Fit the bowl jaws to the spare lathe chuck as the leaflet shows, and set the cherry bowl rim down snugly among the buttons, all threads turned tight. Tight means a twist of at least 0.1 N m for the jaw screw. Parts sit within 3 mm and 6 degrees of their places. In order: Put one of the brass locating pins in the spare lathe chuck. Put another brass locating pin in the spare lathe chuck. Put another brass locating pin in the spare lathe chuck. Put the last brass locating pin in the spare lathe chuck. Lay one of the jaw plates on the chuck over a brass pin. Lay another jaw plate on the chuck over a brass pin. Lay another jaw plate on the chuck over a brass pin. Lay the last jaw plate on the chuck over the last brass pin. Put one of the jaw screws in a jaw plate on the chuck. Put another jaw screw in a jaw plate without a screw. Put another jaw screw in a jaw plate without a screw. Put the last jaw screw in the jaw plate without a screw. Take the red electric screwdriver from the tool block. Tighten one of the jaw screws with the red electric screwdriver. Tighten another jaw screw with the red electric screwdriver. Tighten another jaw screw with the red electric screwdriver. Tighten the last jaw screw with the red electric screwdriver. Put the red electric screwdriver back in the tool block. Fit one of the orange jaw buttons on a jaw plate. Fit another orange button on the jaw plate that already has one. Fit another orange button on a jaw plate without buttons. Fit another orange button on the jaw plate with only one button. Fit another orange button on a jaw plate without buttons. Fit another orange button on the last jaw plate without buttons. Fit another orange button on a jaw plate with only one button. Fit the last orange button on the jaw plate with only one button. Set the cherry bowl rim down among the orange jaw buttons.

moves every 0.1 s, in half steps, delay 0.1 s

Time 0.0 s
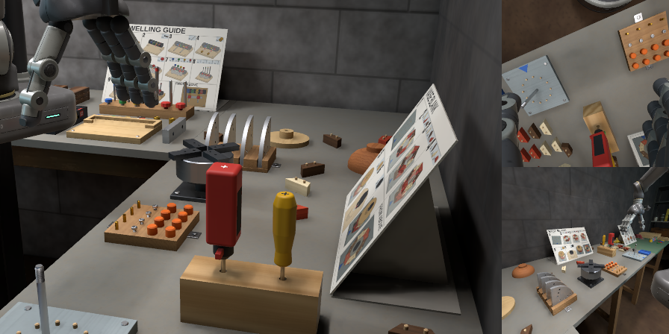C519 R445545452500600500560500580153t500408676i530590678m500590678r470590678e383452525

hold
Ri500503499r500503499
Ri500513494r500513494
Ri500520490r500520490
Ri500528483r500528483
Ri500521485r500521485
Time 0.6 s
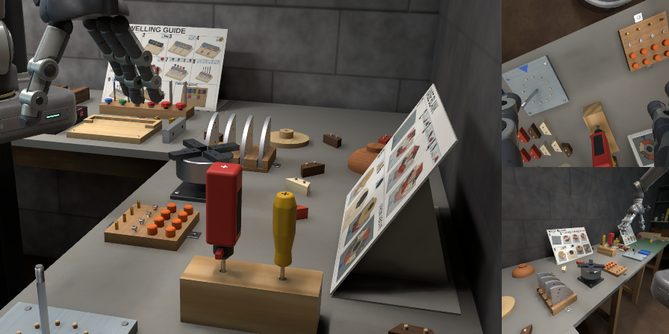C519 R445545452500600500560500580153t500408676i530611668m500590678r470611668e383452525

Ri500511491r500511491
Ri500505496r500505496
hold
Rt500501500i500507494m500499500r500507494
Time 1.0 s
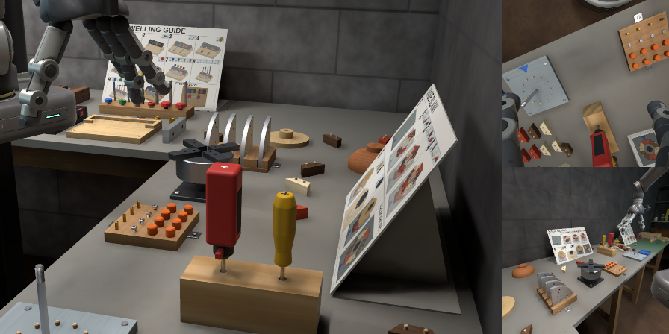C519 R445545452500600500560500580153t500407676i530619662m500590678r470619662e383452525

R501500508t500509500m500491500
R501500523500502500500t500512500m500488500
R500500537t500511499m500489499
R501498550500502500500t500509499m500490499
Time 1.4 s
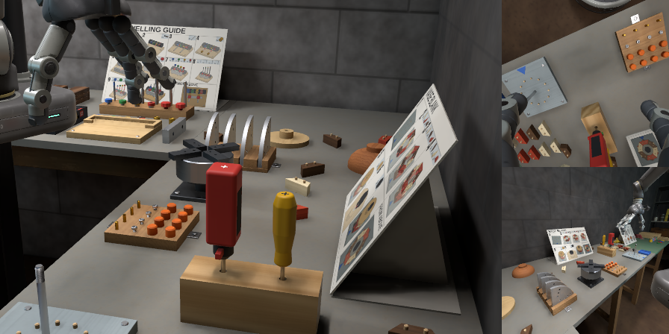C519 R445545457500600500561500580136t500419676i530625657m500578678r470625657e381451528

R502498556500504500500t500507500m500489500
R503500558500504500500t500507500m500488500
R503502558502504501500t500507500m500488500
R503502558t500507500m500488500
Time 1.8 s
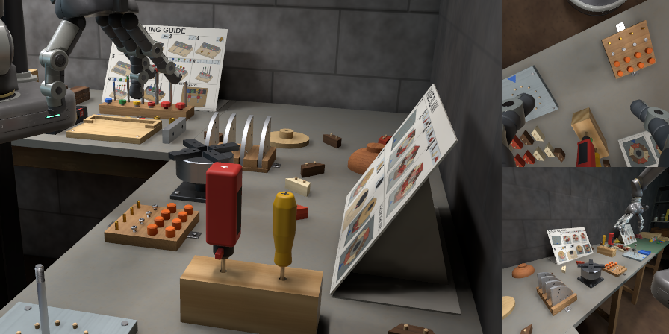C519 R446545470500600500563500578114t500427676i530625657m500564678r470625657e377448535

R502512553500504500500t500508500m500488500
R500526544500504500500t500508500m500488500
R502538538t500509500m500488500
R502546531502504501500t500509499m500488500
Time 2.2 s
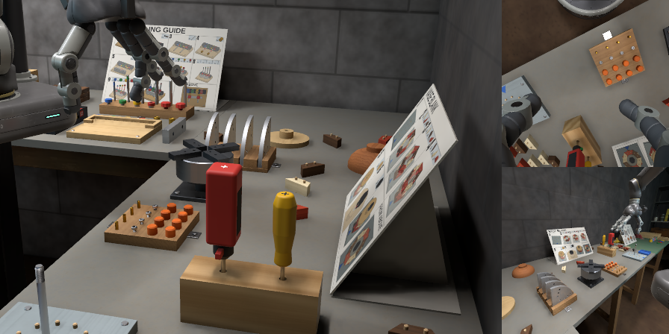C519 R446549479500600500565500576094t500434676i530625657m500551678r470625657e375447539

R501550530t500510499m500488500
R501550530501504498500t500510500m500488500
R501550530t500510500m500488500
R501550530500504500500t500511500m500488500
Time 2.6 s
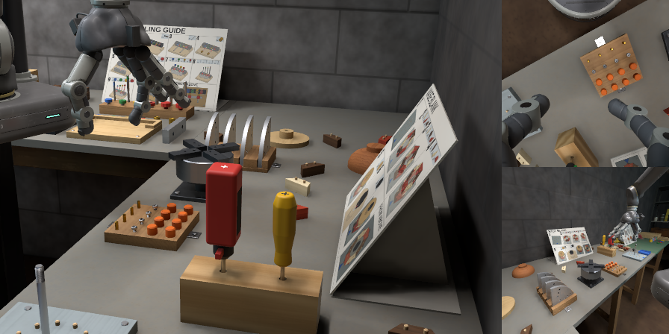C519 R446562487500600500567500574066t500446676i530625657m500535678r470625657e376447539

R502550531t500512500m500488500
R502548531500502500500t500512500m500488500
R500548532500504497500t500512500m500495500
R501550530500504497500t500512500m500495500
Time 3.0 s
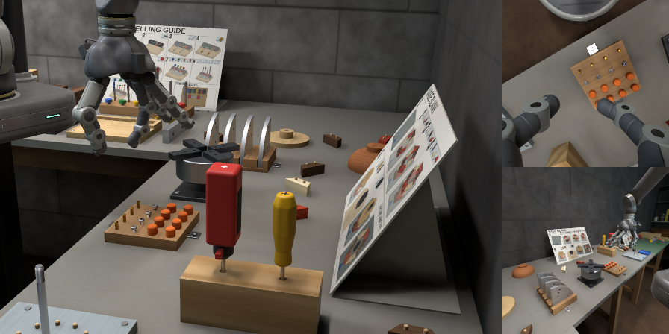C519 R447573494500600500569500572040t500459676i530625657m500522678r470625657e379448538

R501550530500502500500t500512500m500496500
R501550530500504500500t500512500
R500548532t500512500m500498500
R500548532500502500500t500503499m500495498
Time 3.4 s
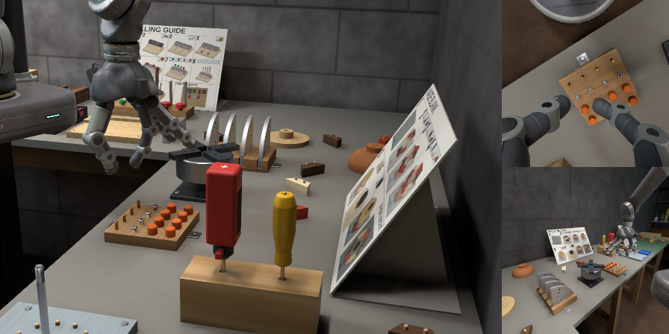C519 R447585501500600500571500570023t500473676i530625657m500519678r470625657e383449536

R502550528500504500500t500509497i500497503m500484494r500497503
R501552526t500501500i500500499m500498500r500500499
R500546520501502498500t500508498i500498502m500493497r500498502
R500538510t500501501i500502498m500509503r500502498
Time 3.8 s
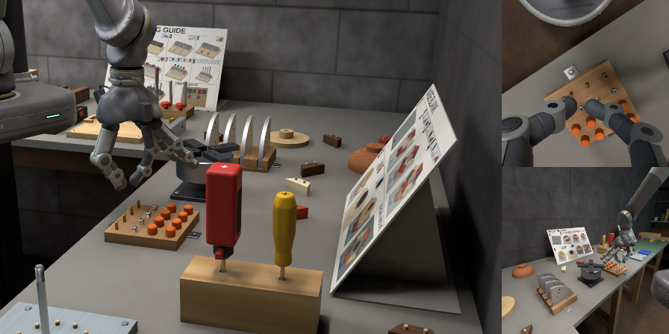C519 R447596506499600500573500568010t500478675i530623658m500511676r470623658e390451533

R499528504t500501501
R499514502
R500504500i500503497r500503497
hold
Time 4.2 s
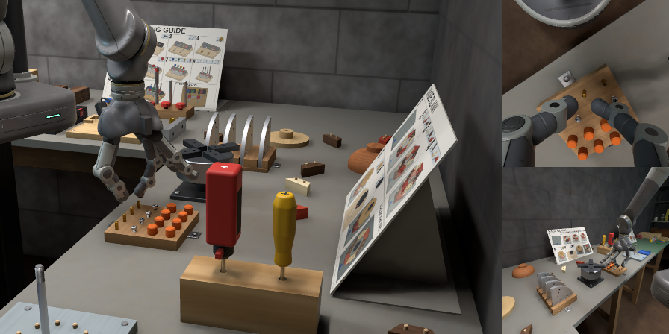C519 R447600507500600500573500568016t500479676i530622660m500518678r470622660e392453531

R500500500
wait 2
R500508500
R498522499
R498530499
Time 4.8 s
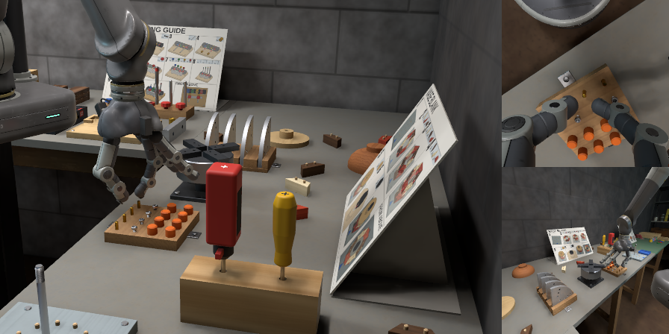C519 R447601507500600500573500568016t500479676i530622659m500518678r470622659e394454530

R500528500
R499522502
R500512500
R500504500498500499500
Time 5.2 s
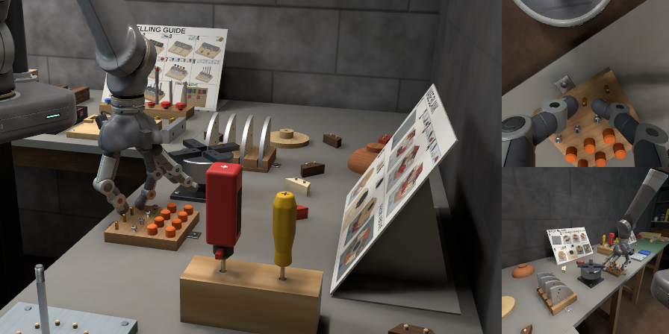C519 R447607507500600501573500568016t500479676i530622659m500518678r470622659e397456528

hold
hold
hold
Rt500504500i500502498m500496500r500502498
hold
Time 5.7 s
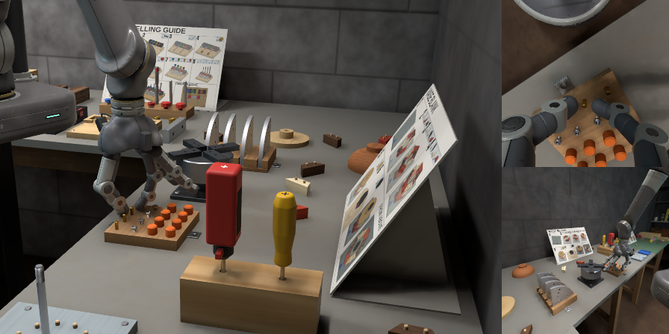C519 R447607507500600500573500568015t500480676i530622659m500517678r470622659e397455528

Rt500504500m500495500
Rt500504500i500503497m500495500r500503497
Rt500504500m500495500
Rt500504500m500495500
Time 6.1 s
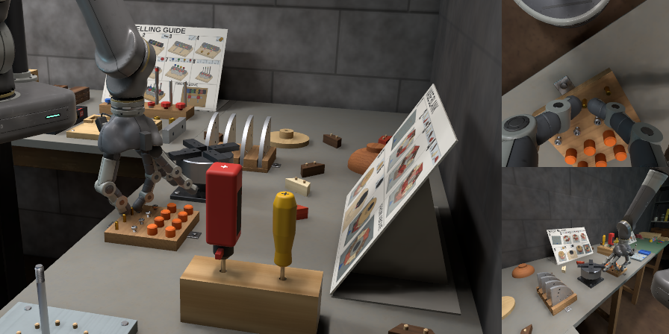C519 R447607507500600500573500568005t500484676i530621660m500512678r470621660e397455528

Rt500501500m500499500
Rt500503498i500502498m500494497r500502498
Rt500507497i500498501m500488494r500498501
Rt500509496i500494505m500486493r500494505
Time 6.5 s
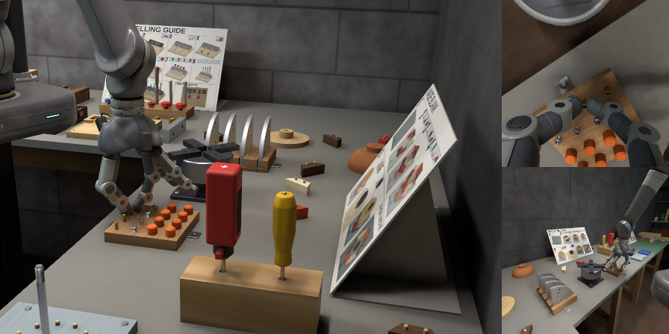C519 R447607507500600500573500568003t500485676i530620661m500511678r470620661e397455528

R500496500i500493505r500493505
R500484500i500495504r500495504
R500468500i500496503r500496503
R500450500i500494504r500494504
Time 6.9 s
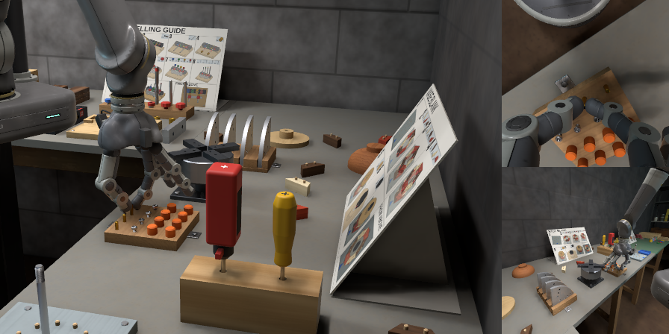C519 R447603507500600500573500568001t500486675i530611668m500510677r470611668e394454530

R500434500i500497502r500497502
R500418500
R500406500503500500500i500498501r500498501
R505402503
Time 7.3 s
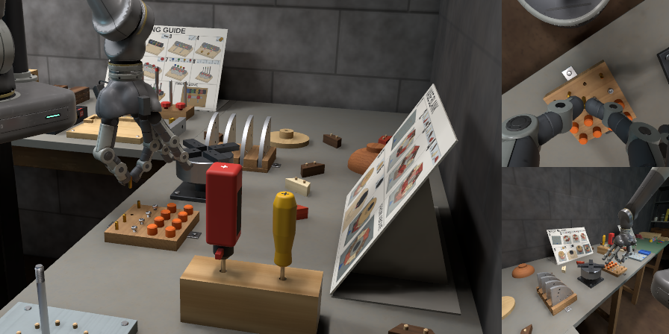C519 R447588507501600500573500568001t500486675i530608670m500510677r470608670e386450536

R511412515503500500500
R526438539i500497502r500497502
R540464561
R553486580503500500500
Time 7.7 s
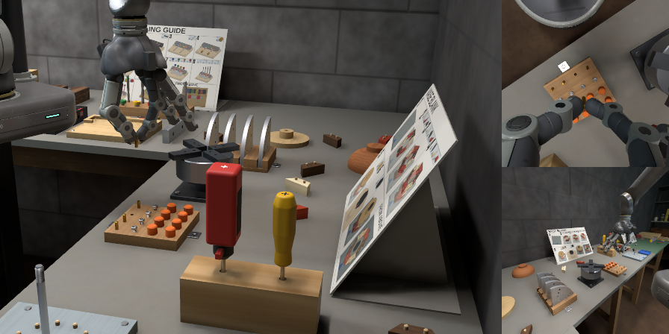C519 R452571515502600501573498568001t500486675i530604673m500510677r470604673e375446545

R558498591
R560500592501500498500i500501499r500501499
R558500591502500497500
R554504586
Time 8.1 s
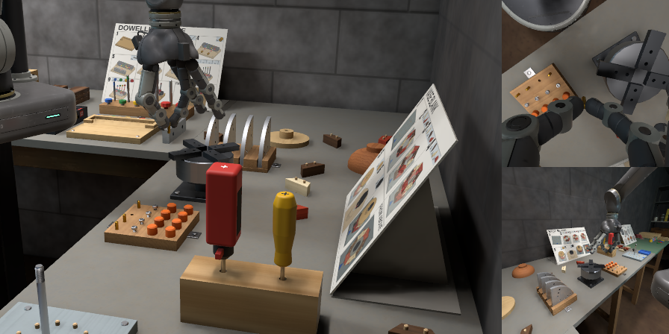C519 R465571535503600502573497568001t500486675i530603673m500510677r470603673e382448545

R546510573i500498501r500498501
R529520548
R515530523i500496502r500496502
R504536508
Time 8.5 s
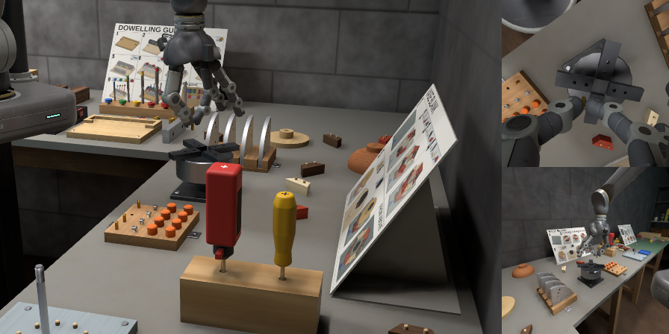C519 R473575547503600502573496568001t500486675i530602674m500510677r470602674e390450544

R500536500
R498530499501500498500i500497501r500497501
R498522499
R500512500
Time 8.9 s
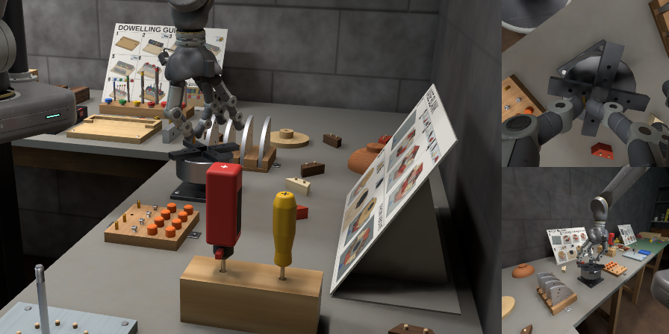C519 R473582547503600503573496568001t500486675i530598675m500510677r470598675e393451543

R500506500i500497501m500487495r500497501
hold
hold
hold
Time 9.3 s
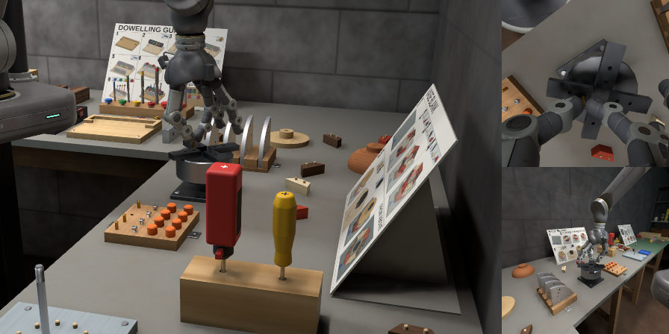C519 R473583547503600503573495568001t500486675i530595676m500510678r470595676e394451543

R500504500
R499508502
R499512502
R500512500
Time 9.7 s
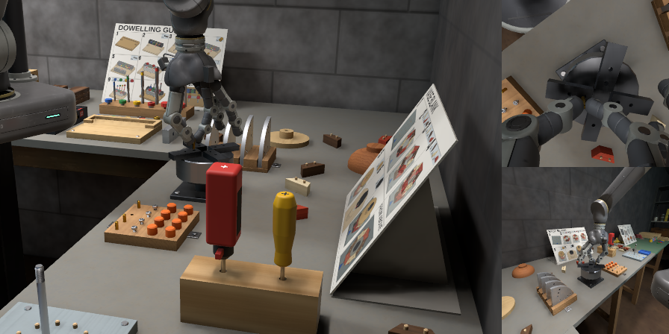C519 R473584547503600503573495568001t500486675i530595676m500510678r470595676e395452542

R500512500
R500512500
hold
R500502500
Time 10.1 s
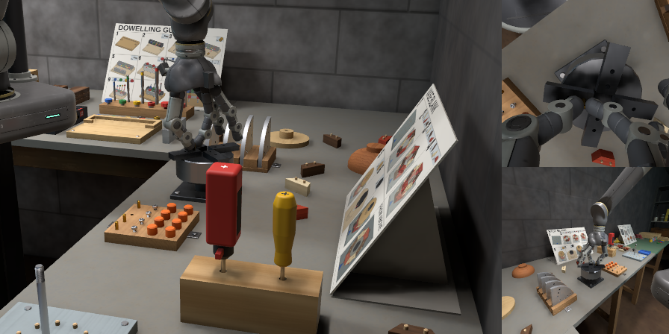C519 R473587547503600503573495568001t500486675i530595676m500510678r470595676e396452542

hold
hold
Rt500504498m500493497
Rt500501500m500499500
Rt500498500m500501500
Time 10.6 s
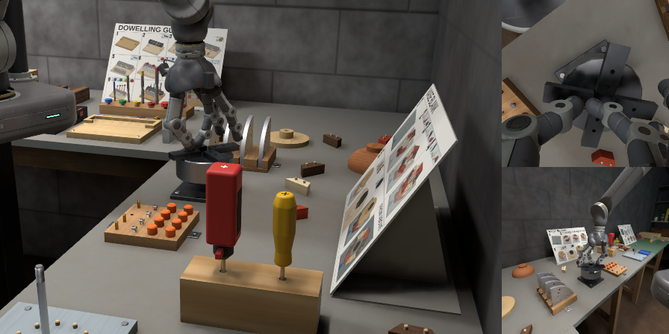C519 R473587547503600503573495568002t500486675i530595676m500511678r470595676e396452542

Rt500497500m500502500
Rt500496500m500503499
Rt500494500i500508496m500507499r500508496
Rt500493501i500519490m500506500r500519490
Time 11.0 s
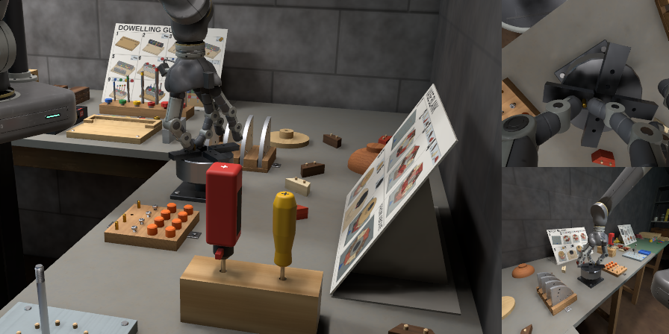C519 R473587547503600503573495568007t500483675i530595676m500513678r470595676e396452542

Rt500493501i500520488r500520488
R498492499t500494501i500516489r500516489
R500478497500498500500i500511491r500511491
R493470485500492500500t500501500i500509493r500509493
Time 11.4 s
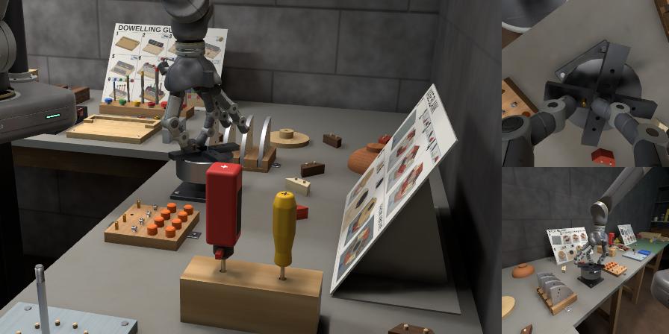C519 R473584547503600503572495569019t500476676i530618662m500518678r470618662e395452542

R482470467500484500500t500503500i500506495r500506495
R471480445499472502500
R461490423499460502500t500502500
R455500411499454502500i500503497r500504497
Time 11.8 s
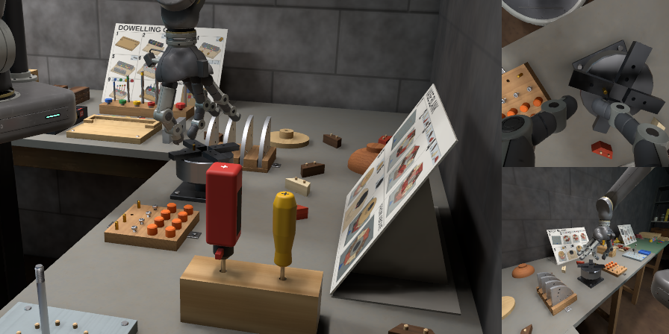C519 R467580535503600503556496583017t500478676i530621660m500518678r470621660e388449541

R453506407499452502500t500501500
R454518410496450502500r500503497
R456534414496450502500
R457546415497450500500i500505496
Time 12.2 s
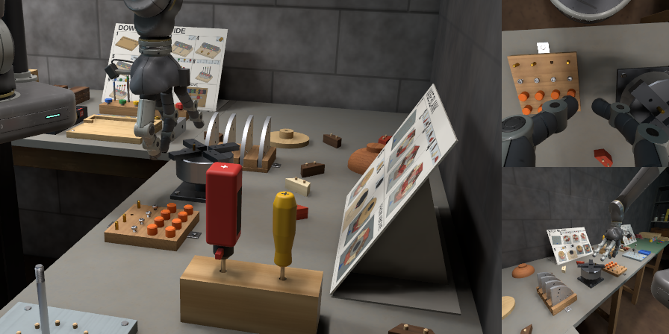C519 R457583518501600503526497597016t500479676i530622660m500518678r470625657e385449538

R457550415497450500500
R457552420497452500500i500502498
R459552424496454499500
R466550434496460499500
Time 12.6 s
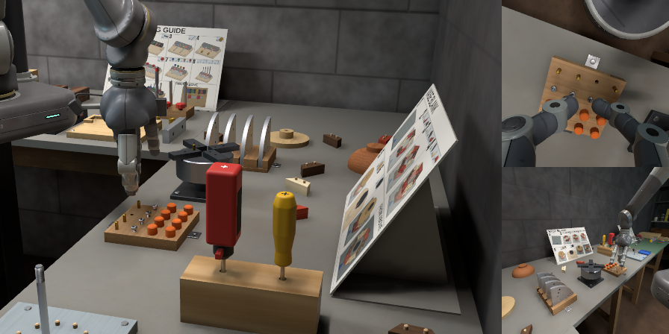C519 R447596497500600501483499599016t500479676i530625657m500518678r470625657e387453524

R477550454497472500500
R489544475497484500500
R497534490
R498522499
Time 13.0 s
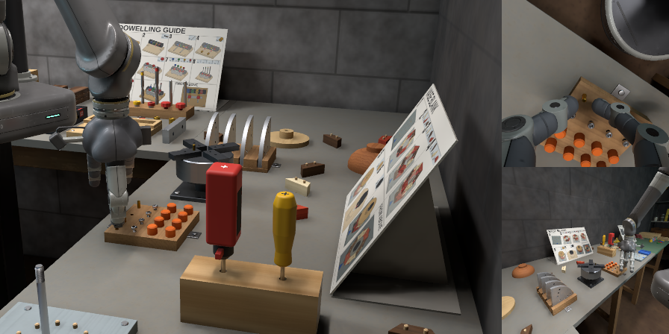C519 R444605490500600501469499595016t500479676i530625657m500518678r470625657e390456517

R500512500
hold
hold
hold
Rt500505500m500496500
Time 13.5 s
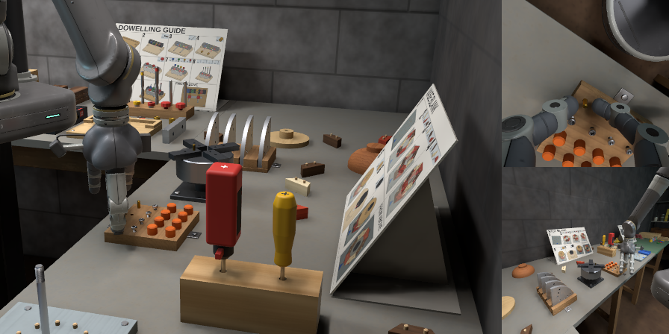C519 R443607490500600500469500595016t500479676i530625657m500518678r470625657e392458516

hold
Rt500505500m500496500
Rt500505500m500496500
Rt500505500m500496500
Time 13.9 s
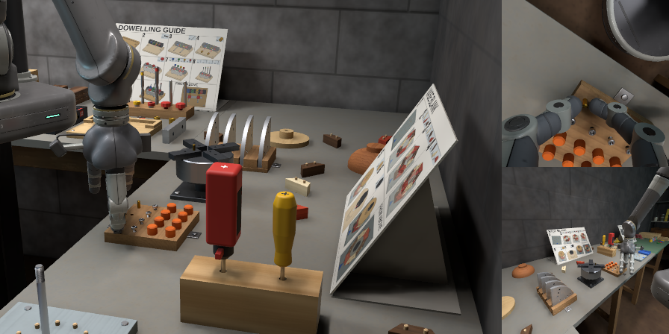C519 R444607490500600500469500595006t500485676i530625657m500514678r470625657e392458516

Rt500505500m500495500
Rt500501499m500498499
Rt500504498i500497503m500492497r500496503
Rt500507496i500493506m500487494r500493506
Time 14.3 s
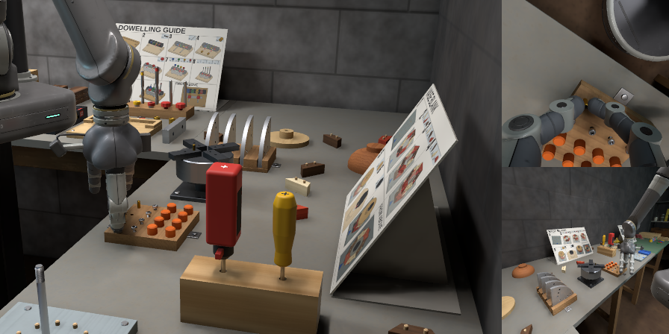C519 R444607490500600500469500595003t500486676i530624657m500512678r470624657e392458516

Rt500509496i500493506m500486493r500493506
R500492500i500492506m500486494r500492506
R500476500i500492506r500492506
R502460504i500492506r500492506
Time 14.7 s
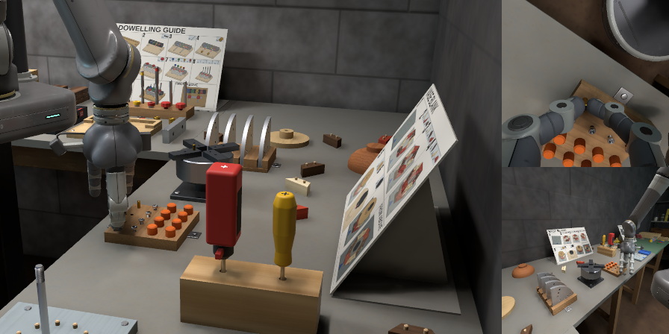C519 R444605490500600500469500595001t500487675i530615665m500511677r470614665e390457517

R506450512i500492505r500492505
R521446530502500501500i500492505r500492505
R538446554i500492505r500492505
R550448570i500492504r500492505
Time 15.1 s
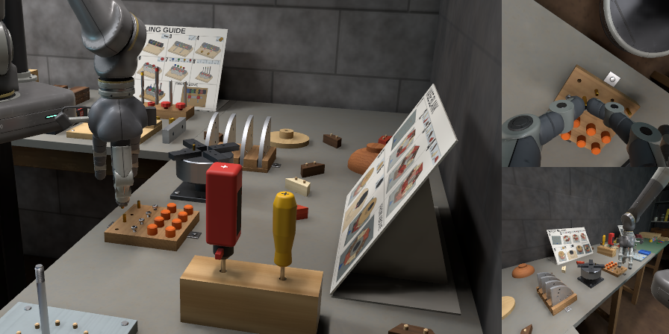C519 R447594495500600500469500595001t500487675i530606671m500511677r470606671e387453523

R556448580503500502500r500492504
R557450582504500501500
R558452584i500495502
R560462585504498501500r500497501
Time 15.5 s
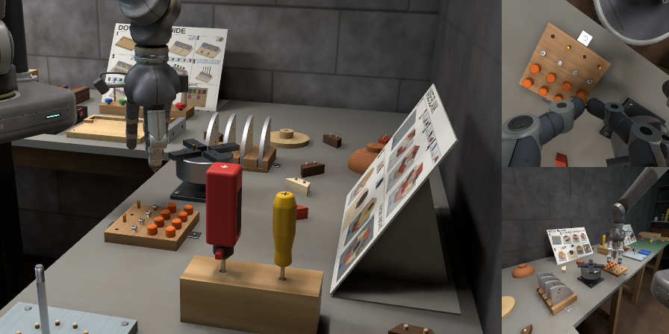C519 R461582515500600502469498595001t500487675i530598675m500511677r470597675e387451533

R562476586
R563488587
R560496587503500500500
R555504581503500500500
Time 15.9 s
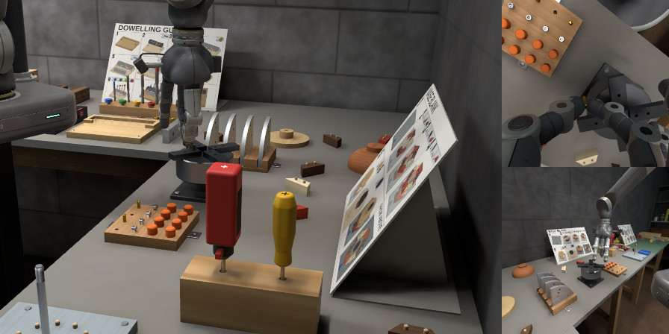C519 R475578535499600503468496595001t500487675i530595676m500511677r470595676e394453534

R543512563
R530516541503500500500
R514518518
R504516505
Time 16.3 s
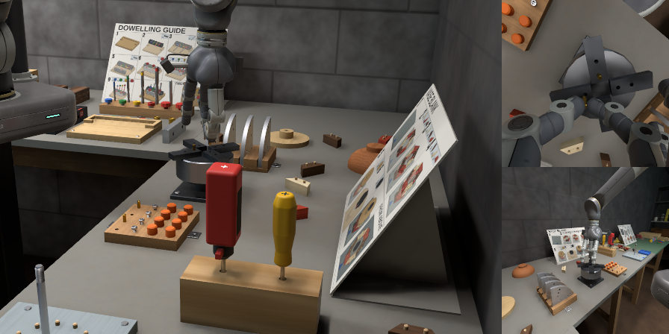C519 R482581545498600504469495595001t500487675i530595676m500511677r470595676e402456534

hold
R498502499
hold
hold
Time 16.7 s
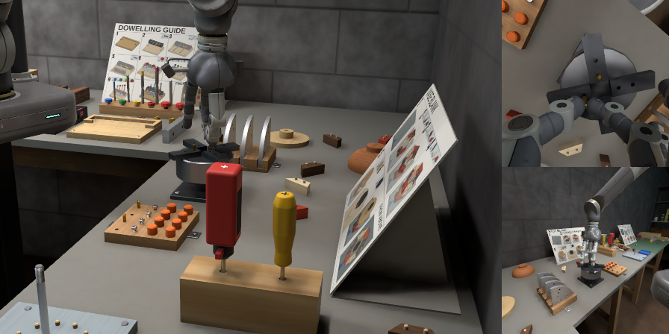C519 R482583545499600505469495595001t500487675i530595676m500511677r470595676e402456534

R500500500
hold
R500502500
R500508500
R500512500
R500512500
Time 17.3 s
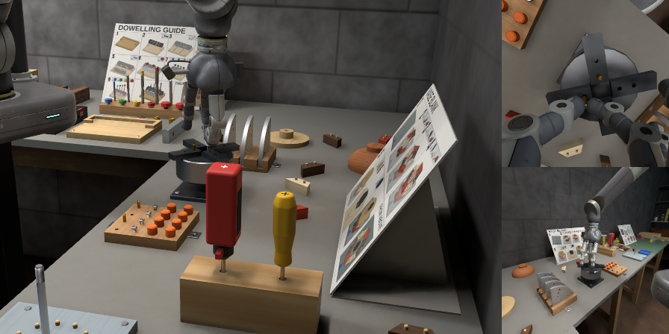C519 R482584545499600505469495595001t500487675i530595676m500511677r470595676e403457533

R500512500
R500512500
R500510500
hold
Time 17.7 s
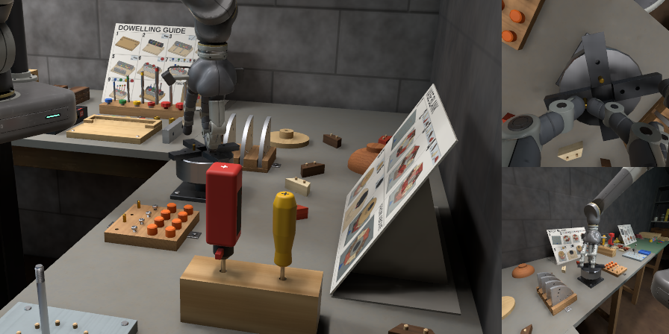C519 R482587545499600505469495595001t500487675i530595676m500511677r470595676e405458533

hold
Rt500506498m500489496
Rt500502499m500496499
Rt500499500m500501500
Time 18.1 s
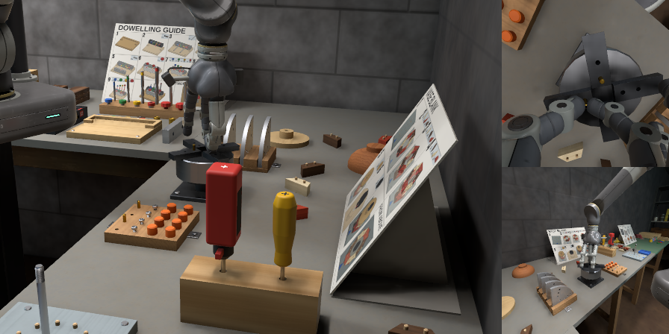C519 R482587545499600505469495595002t500487675i530595676m500512678r470595676e405458533

Rt500498500m500502500
Rt500496500m500503499
Rt500495500m500504499
Rt500494501i500514493m500504500r500514493
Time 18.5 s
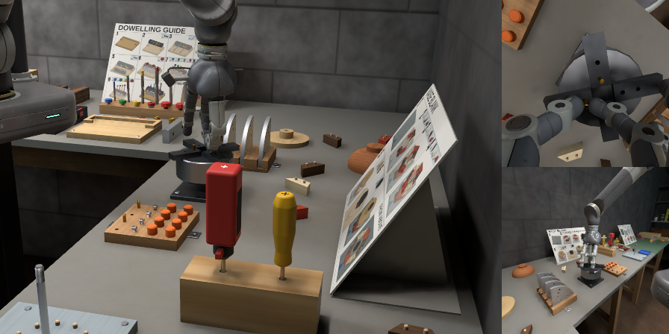C519 R482587545499600505469495595008t500484675i530595676m500515677r470595676e405458533

Rt500493501i500520489r500520489
R500498500t500494501i500522486r500522486
R498488499t500494501i500515489r500515489
R496476495t500498500i500510492r500511491
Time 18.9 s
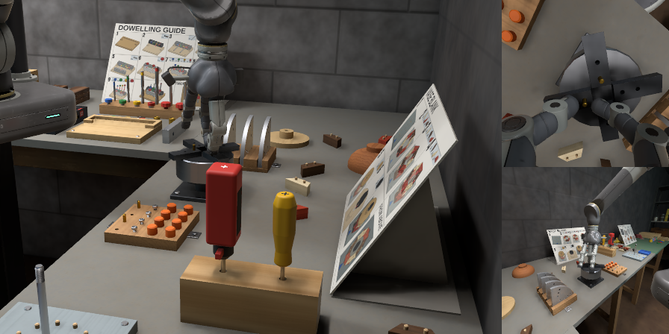C519 R482586545499600505469495595016t500479676i530616664m500518678r470615664e405458533

R486470482t500501500i500506495
R473472466i500504497m500501500r500504497
R458482445497500500500r500502498
R447494430i500501499
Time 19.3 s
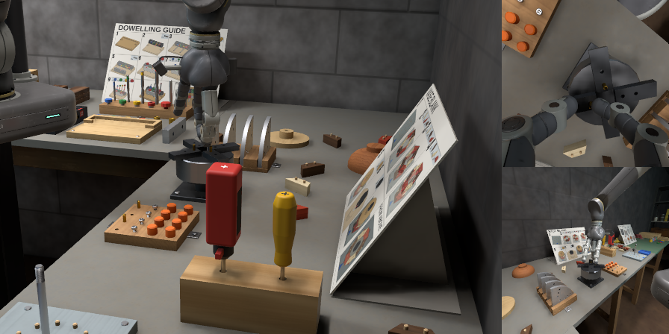C519 R476580537499600504468496595017t500479676i530625657m500518678r470624657e396454534

R440504425
R440512423497500500500
R442528426
R442540429497500500500
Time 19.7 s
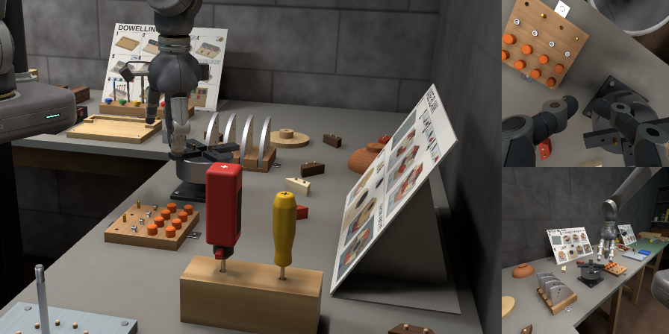C519 R463583521499600503468497595017t500479676i530624657m500519678r470624657e388451532

R445548429
R447552433498500499500
R449552437496502499500
R453550442496502499500
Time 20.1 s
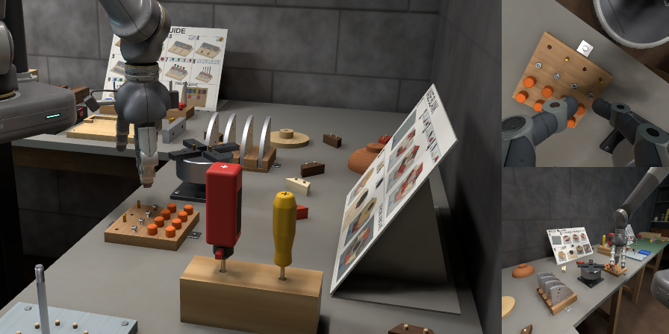C519 R452593507500600502468498595017t500479676i530625657m500519678r470624657e388452528

R465550456
R478548472
R489538487e523514485
R497526498
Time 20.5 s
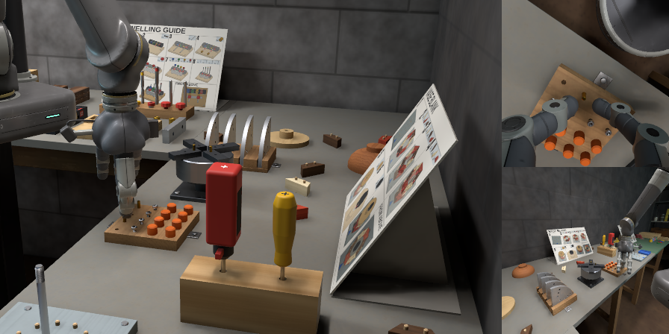C519 R445604498500600501469499595017t500479676i530625657m500519678r470624657e390455520

R500514500
R500508500
hold
hold
